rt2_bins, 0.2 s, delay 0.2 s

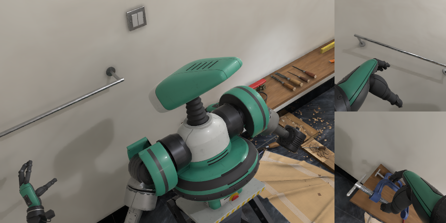R 450 -355 629, 6 -3 -100, 100 6 6, 70, tips 16 5 124, 24 90 125, 6 90 125, -10 43 56, -22 41 51. L 446 503 883, 69 -72 -5, -51 -44 -74, 96, tips 15 12 123, 21 -106 124, 4 -106 125, -13 -107 122, -28 -104 102. Camera -564 498 1888, 65 -38 -66, -56 -82 -9

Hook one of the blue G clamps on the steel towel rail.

0 126 160 136 115 107 145 109 128 128 128 128 128 128 128 128 128 128 128 128 128 128 128 128 128 128 128 128 128 0 128 128 128 128 128 128 128 128 128 128 128 128 128 128 128
